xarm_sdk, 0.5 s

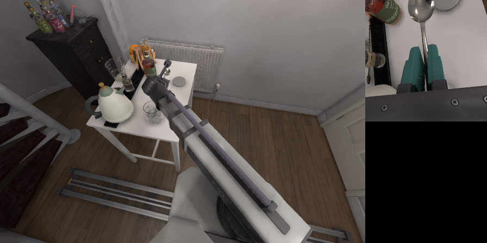R 547 406 1129, 80 10 -58, -6 -97 -24, 9. Base. Camera 22 184 1632, 51 11 -85, 21 -98 0
arm.set_servo_cartesian([546.9, 406.3, 1128.6, -157.3, -50.6, -21.4])
arm.set_gripper_position(78)
base.move(0.0, 0.0, 0.0)

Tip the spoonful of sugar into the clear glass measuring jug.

arm.set_servo_cartesian([508.8, 332.1, 1118.8, -178.8, -50.4, -7.3])
arm.set_gripper_position(1)
